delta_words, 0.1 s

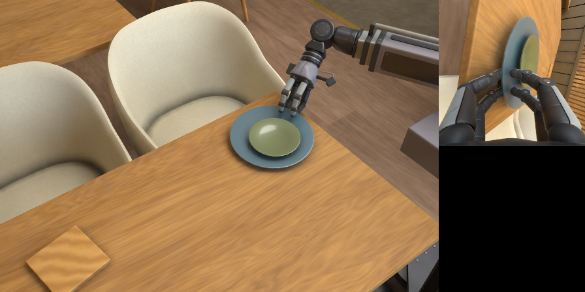R 192 939 1039, -42 59 -69, -30 -81 -50, 6, tips 19 -18 145, 18 4 143, -18 4 143, -18 -18 145. Camera 972, 0 72 69, 100 0 0

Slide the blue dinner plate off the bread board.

R right 6 away 11 tipaway 0 close 3t500502499i500500500m500499500r500503499
